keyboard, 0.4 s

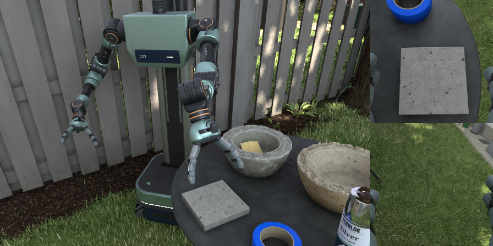R -523 645 1153, 24 37 -90, -89 -29 -36, 126, tips 0 -75 146, 12 74 147, -12 74 147. L 67 477 659, 24 83 -50, -93 5 -37, 126, tips 0 75 145, 12 -74 146, -12 -74 147. Camera 1330, -2 44 90, 100 4 0

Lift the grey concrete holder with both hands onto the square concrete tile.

R> a1 f33 s1 L> f33
